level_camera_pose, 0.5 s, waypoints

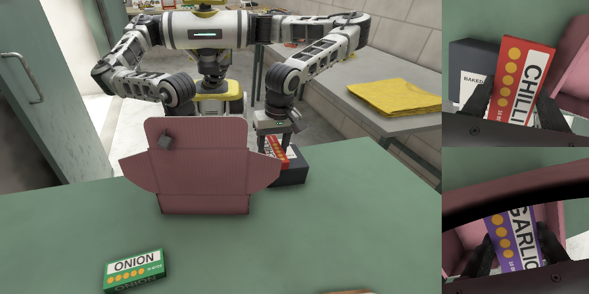R -96 410 447, -1 100 0, -100 -1 2, 54. L 134 412 498, 0 100 0, -99 0 -13, 54. Base. Camera 537, -1 62 78, 100 2 0
R476603362499600500400499502054 L534603374500600500401500487054 B500500500

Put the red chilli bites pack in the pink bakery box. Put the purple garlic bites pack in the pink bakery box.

R476602362500600500400500502051 L520603369500600500400500492052
